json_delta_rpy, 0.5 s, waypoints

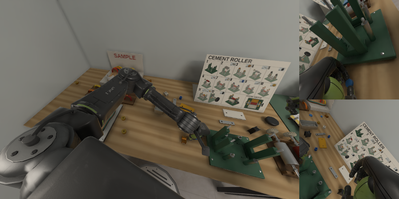R 459 -300 252, 0 -1 -100, 76 65 -1, 10, tips 17 29 106, 17 65 108, 7 44 74, -10 40 66, -21 39 60. L 381 -87 -1, 0 0 -100, -70 72 0, 8, tips 17 -30 107, 18 -61 108, 7 -44 74, -10 -40 66, -21 -39 60. Base. Head 29 49. Camera 91 35 534, 58 32 -75, 48 -88 0

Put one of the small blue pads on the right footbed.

{"right": {"position": {"x": 0.1, "y": -0.2, "z": -0.1}, "thumb": {"thumb_x": 0.0, "thumb_y": 0.3, "thumb_z": -0.4}, "index": {"index_x": 0.1, "index_y": 0.0, "index_z": -0.2}, "middle": {"middle_x": 0.0, "middle_y": 0.1, "middle_z": 0.2}, "ring": {"ring_x": 0.0, "ring_y": 0.0, "ring_z": 0.2}, "little": {"little_x": 0.3, "little_y": 0.0, "little_z": 0.0}}, "left": {"position": {"x": 0.0, "y": 0.1, "z": 0.0}, "grip": 0.00, "thumb": {"thumb_x": 0.5, "thumb_y": -4.0, "thumb_z": -1.9}, "index": {"index_x": 1.1, "index_y": 5.0, "index_z": -2.4}, "middle": {"middle_x": 0.0, "middle_y": -0.1, "middle_z": -4.1}, "ring": {"ring_x": 0.0, "ring_y": 0.0, "ring_z": -4.1}, "little": {"little_x": 1.0, "little_y": 0.0, "little_z": -3.1}}, "base": {"forward": 0.0, "left": -0.1, "turn_left": 0.0}, "head": {"pan": -0.1, "tilt": 0.0}}
